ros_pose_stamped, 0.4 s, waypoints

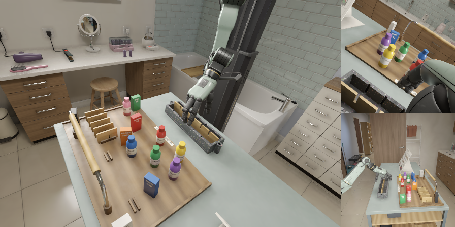R 454 227 87, 4 12 -99, 100 0 5, 115, tips 20 -13 148, 31 125 149, 8 126 150, -14 49 80. Base. Camera 966 550 527, -57 -55 -61, -75 65 12
pose: {position: {x: 0.4536, y: 0.2272, z: 0.0867}, orientation: {x: -0.703, y: -0.708, z: -0.060, w: 0.028}}
gripper: {position: 0.1152}
thumb: {thumb_x: 0.0197, thumb_y: -0.0127, thumb_z: 0.1475}
index: {index_x: 0.0305, index_y: 0.1252, index_z: 0.1492}
middle: {middle_x: 0.0082, middle_y: 0.1260, middle_z: 0.1497}
ring: {ring_x: -0.0137, ring_y: 0.0487, ring_z: 0.0796}
base: {forward: 0.0000, left: 0.0000, turn_left: 0.000}

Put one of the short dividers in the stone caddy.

pose: {position: {x: 0.4977, y: 0.2050, z: 0.1032}, orientation: {x: -0.661, y: -0.749, z: -0.048, w: 0.022}}
gripper: {position: 0.0895}
thumb: {thumb_x: 0.0199, thumb_y: 0.0048, thumb_z: 0.1486}
index: {index_x: 0.0304, index_y: 0.1095, index_z: 0.1494}
middle: {middle_x: 0.0081, middle_y: 0.1122, middle_z: 0.1496}
ring: {ring_x: -0.0138, ring_y: 0.0488, ring_z: 0.0795}
